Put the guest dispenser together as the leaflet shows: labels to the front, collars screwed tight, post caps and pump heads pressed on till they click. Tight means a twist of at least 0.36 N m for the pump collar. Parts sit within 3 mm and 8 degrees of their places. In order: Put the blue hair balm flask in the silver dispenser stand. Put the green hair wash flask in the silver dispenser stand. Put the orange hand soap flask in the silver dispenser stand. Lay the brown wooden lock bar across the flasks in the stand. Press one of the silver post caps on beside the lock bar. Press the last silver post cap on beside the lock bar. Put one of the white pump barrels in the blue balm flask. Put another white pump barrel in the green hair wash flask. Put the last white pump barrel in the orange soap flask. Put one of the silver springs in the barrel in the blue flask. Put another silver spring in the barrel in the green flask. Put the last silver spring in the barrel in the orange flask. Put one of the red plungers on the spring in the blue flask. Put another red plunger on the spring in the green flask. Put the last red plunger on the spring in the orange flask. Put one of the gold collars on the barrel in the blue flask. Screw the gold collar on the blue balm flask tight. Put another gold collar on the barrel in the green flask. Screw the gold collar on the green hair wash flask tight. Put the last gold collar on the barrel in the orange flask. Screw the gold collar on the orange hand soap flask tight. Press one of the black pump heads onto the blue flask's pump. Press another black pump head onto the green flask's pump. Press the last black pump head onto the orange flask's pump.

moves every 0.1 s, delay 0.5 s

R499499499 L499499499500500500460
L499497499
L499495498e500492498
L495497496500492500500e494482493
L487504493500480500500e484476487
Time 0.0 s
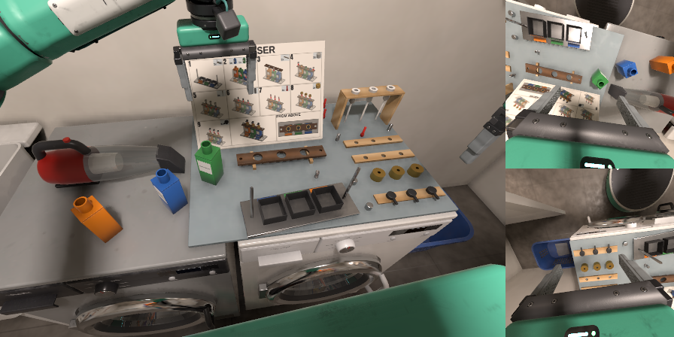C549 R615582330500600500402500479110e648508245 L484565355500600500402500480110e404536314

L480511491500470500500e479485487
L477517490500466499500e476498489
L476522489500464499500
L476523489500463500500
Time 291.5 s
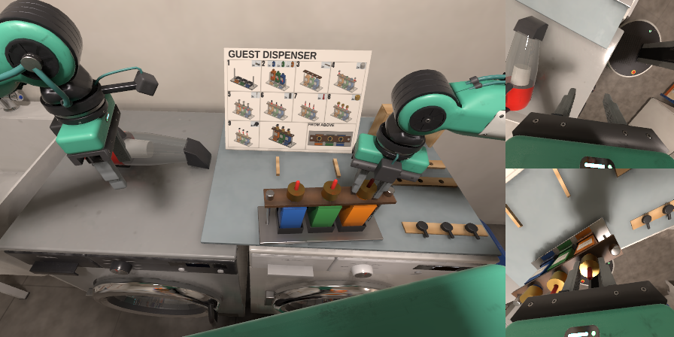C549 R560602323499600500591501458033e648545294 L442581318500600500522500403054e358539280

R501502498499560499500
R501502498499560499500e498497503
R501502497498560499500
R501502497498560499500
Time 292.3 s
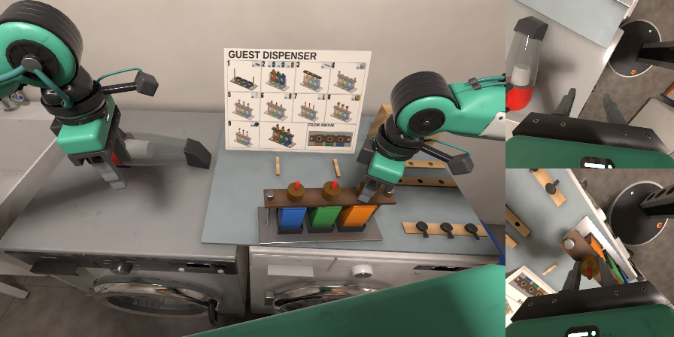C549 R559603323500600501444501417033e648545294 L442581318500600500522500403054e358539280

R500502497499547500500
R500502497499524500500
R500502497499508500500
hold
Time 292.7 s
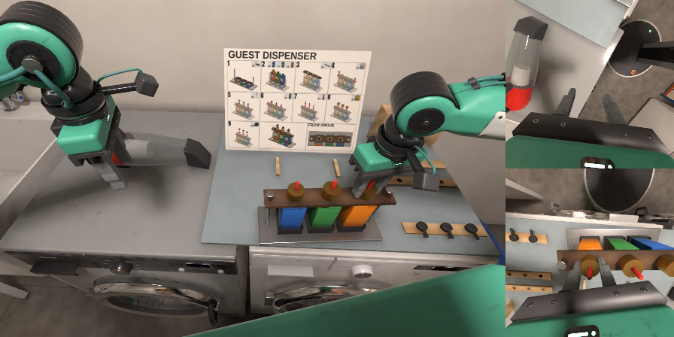C549 R560603323500600501401500490033e648544294 L442581318500600500522500403054e358539280

hold
R500502497499502500515
R500502497499502500513
hold
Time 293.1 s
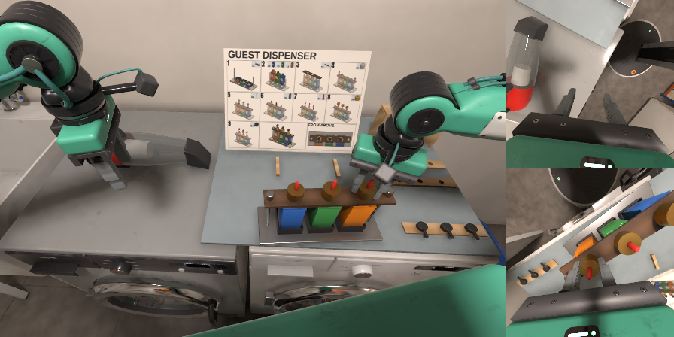C549 R559603323500600501408500540033e648544294 L442581318500600500522500403054e358539280

R500499499
R500497500
R500495500e498494501
R501485499
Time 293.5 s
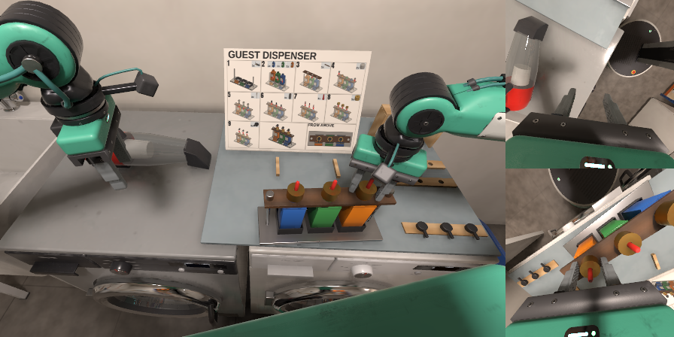C549 R560603323500600501409500541048e648544294 L442581318500600500522500403054e358539280

R503469499
R513461498
R527463497
R540474495
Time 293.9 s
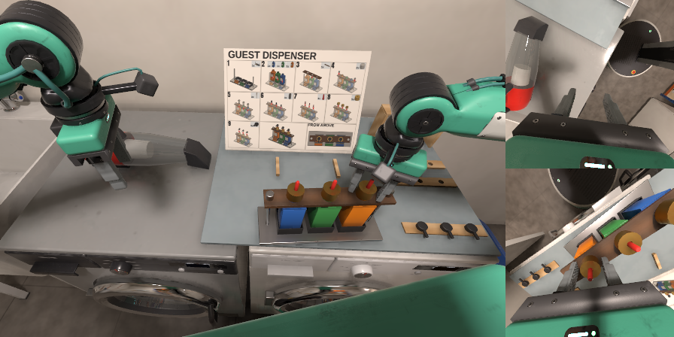C549 R560603323500600500409500542046e648544294 L442581318500600500522500403054e358539280

R548487495
R551497495
R552501494
R551505494500501499500
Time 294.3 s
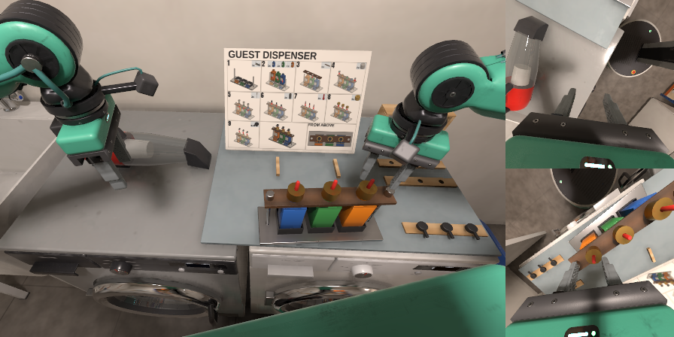C549 R564590323500600500409500542046e650542291 L442581318500600500522500403054e358539280

R550511494e504533458
R543522495e502531461
R531536496e500519465
R518546497
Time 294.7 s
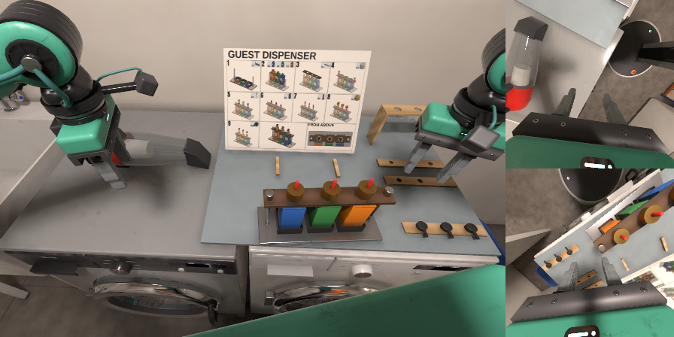C549 R583586321499600500409499542046e657554273 L442581318500600500522500403054e358539280

R507550497
R501551497
R500550498e500501491
R500544498e500501495
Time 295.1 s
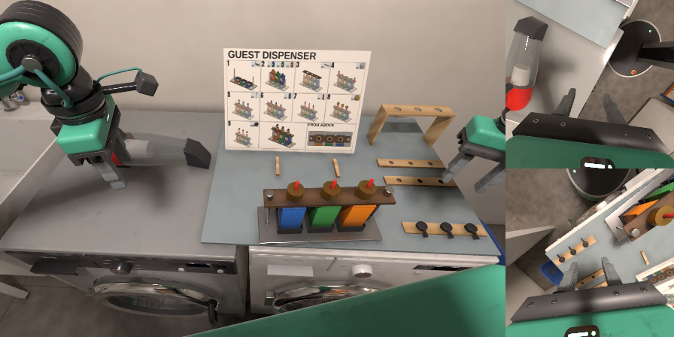C549 R603592320499600500410499543046e659568254 L442581318500600500522500403054e358539280

R500535498e500499498
R500522498
R499510499
R499503499
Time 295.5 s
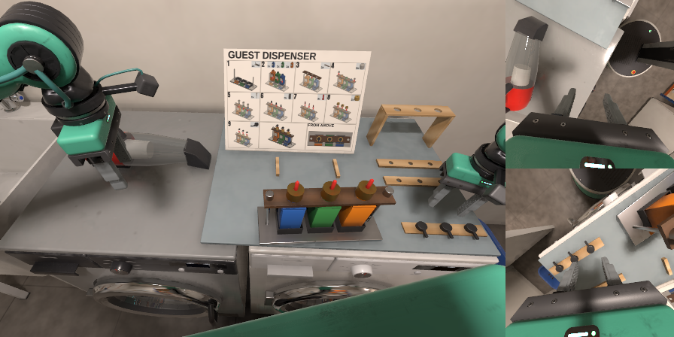C549 R606614319500600500410500543046e659570244 L442581318500600500522500403054e358539280

hold
hold
hold
hold
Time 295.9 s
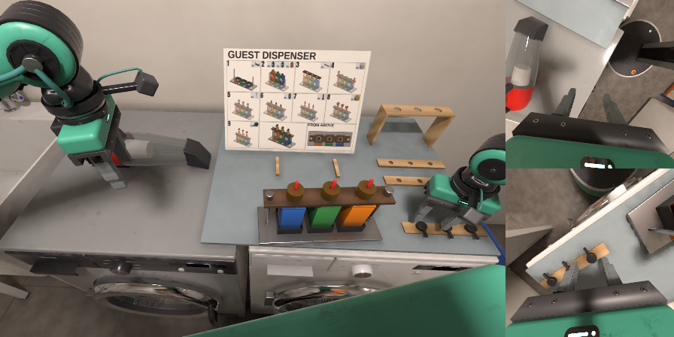C549 R606627319500600500410500543046e659570243 L442581318500600500522500403054e358539280

hold
R499503500500502500492
R498509501500503500500
R499515501500503500500
R499517501
R499513500e501493507
R499506499e501491506
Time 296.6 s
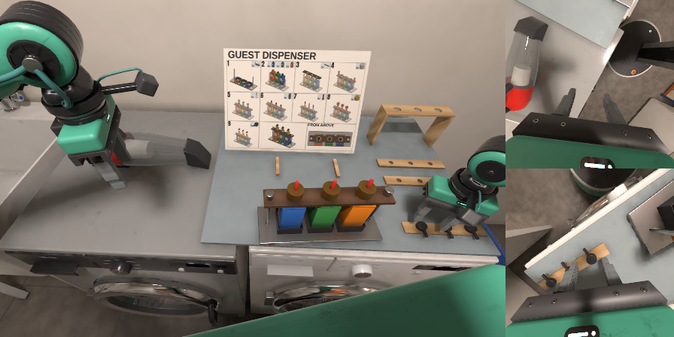C549 R606628319500600500410500543046e659570243 L442581318500600500522500403054e358539280

R499501499
hold
R500499499
hold
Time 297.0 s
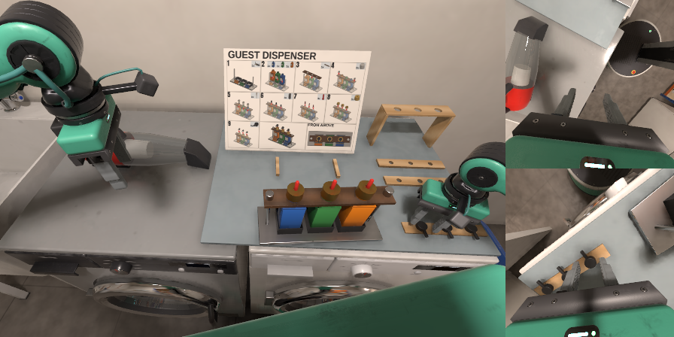C549 R606634320500600500411500546038e660568245 L442581318500600500522500403054e358539280

R500499499500500500474
R499499499
hold
hold
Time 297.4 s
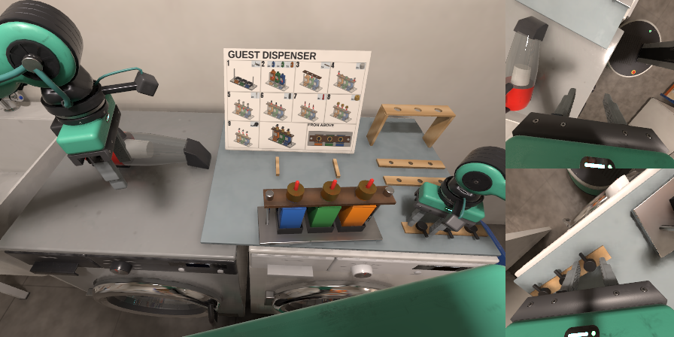C549 R605636320500600500411500546038e660566246 L442581318500600500522500403054e358539280

R500498499
R500495499
R498489499
R494473499
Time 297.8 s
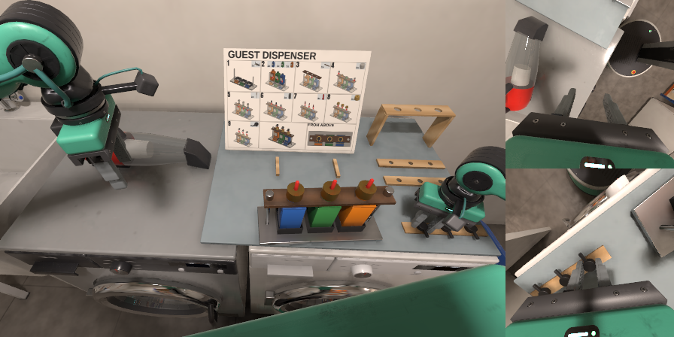C549 R605636320500600500411500546022e660566246 L442581318500600500522500403054e358539280

R490458499500498500500e500504503
R484456499500485500500
R479461500500472500500
R472461500500464500500
R467458501500462500500
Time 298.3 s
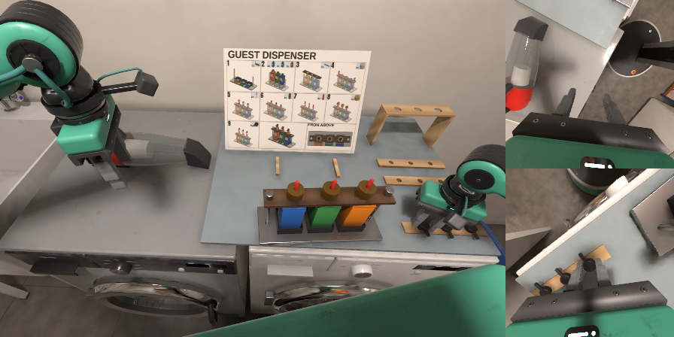C549 R605634320500600500411500546022e660566246 L442581318500600500522500403054e358539280

R465456500500462500500
R464455500500461500500
R464455500500461500500
R464456500499462500500
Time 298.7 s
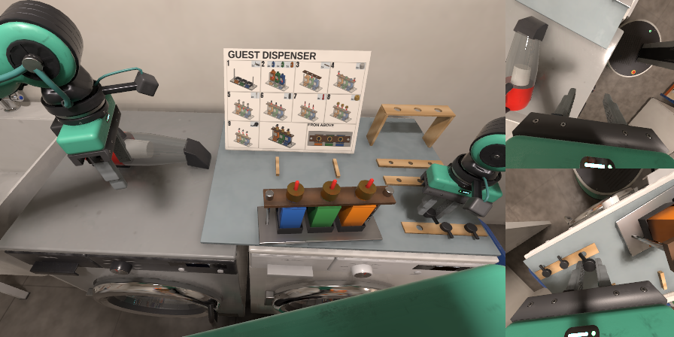C549 R599617320500600500404500527022e660566249 L442581318499600500522500403054e358539280

R464459499499462500500
R464463500500461501500e483468541
R464469500500461501500e482466537
R464475500500461500500
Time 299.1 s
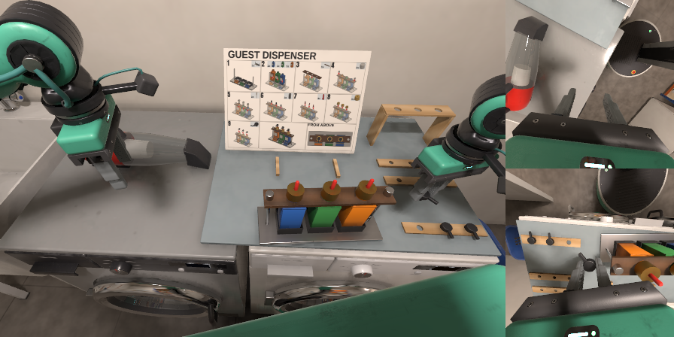C549 R585599321500600501404501471022e659559265 L442581318499600500522500403054e358539280

R464481499500461500500
R464486500500461501500
R465490500500462501500
R465493500500462500500e473481532
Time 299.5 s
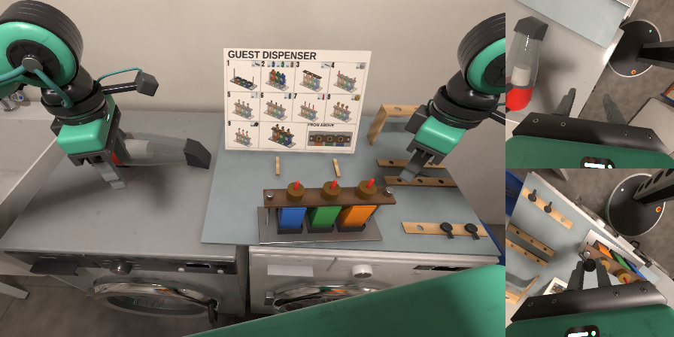C549 R571582321501600500435501424022e653547283 L442581318499600500522500403054e358539280

R465495499500461500500e472482530
R464498499500461501500e470487530
R466499500500461501500e471491528
R468501500500461501500e472493526
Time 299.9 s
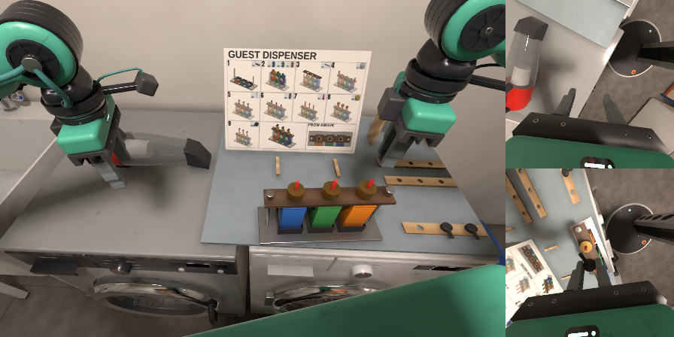C549 R556574321501600501487501401022e644535298 L442581318500600500522500403054e358539280

R474503499500461501500
R478506499500463501500
R478515499501472500500
R477525500501482500500
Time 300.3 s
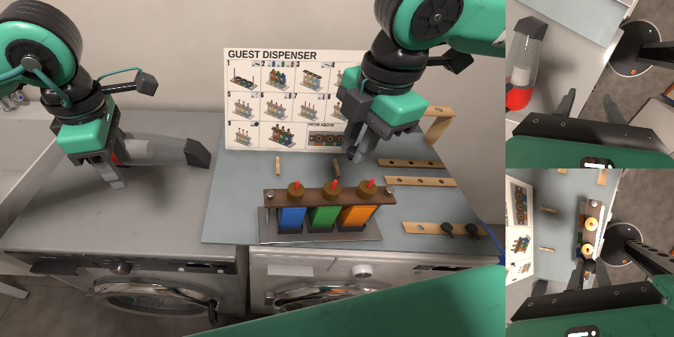C549 R541572321501600500543500410022e632527311 L442581318500600500522500403054e358539280

R483530499
R491529499500498501500e492511509
R498519499
R501508499
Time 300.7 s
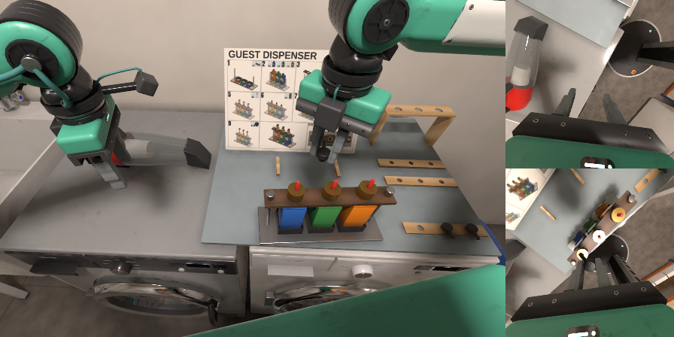C549 R529573321500600500585500447022e622526321 L442581318500600500522500403054e358539280

hold
R500500499
hold
hold
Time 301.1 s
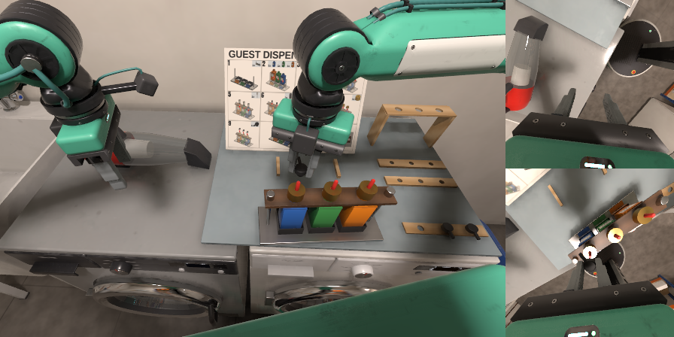C549 R522585321501600501592500461022e615530327 L442581318500600500522500403054e358539279

hold
hold
hold
R501501498
